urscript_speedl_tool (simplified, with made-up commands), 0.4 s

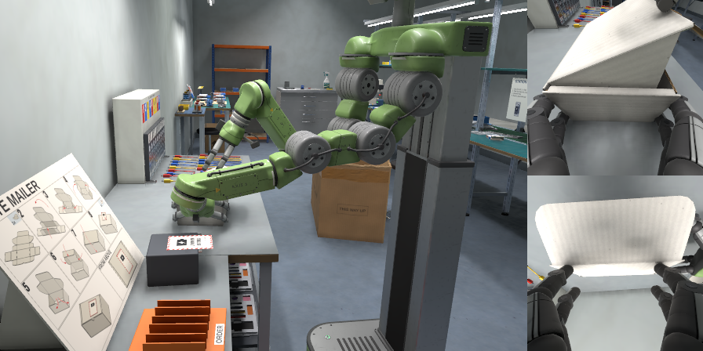R -147 317 1305, -49 87 1, -2 0 -100, 114, tips 20 -67 146, 18 64 147, -18 63 147, -18 -63 147. L -171 440 1201, -1 53 85, 100 0 1, 126, tips 19 74 145, 18 -82 141, -18 -77 145, -18 69 148. Base. Camera 478, 1 26 97, 100 -3 0

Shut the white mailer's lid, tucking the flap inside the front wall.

right: speedl(in_tool([0.076, -0.002, 0.018, 0.00, 0.00, 0.00]), a=5)
right: rq_move(35)
right: set_thumb([-0.002, 0.005, 0.000])
right: set_index([0.000, 0.000, 0.000])
right: set_middle([0.000, 0.000, 0.000])
right: set_ring([0.000, 0.000, 0.000])
left: speedl(in_tool([0.000, -0.001, 0.001, 0.00, 0.00, 0.00]), a=5)
left: rq_move(5)
left: set_thumb([0.000, 0.000, 0.000])
left: set_index([0.000, -0.004, 0.000])
left: set_middle([0.000, 0.002, -0.001])
left: set_ring([0.000, 0.000, 0.000])
set_base([0.000, 0.000, 0.000])
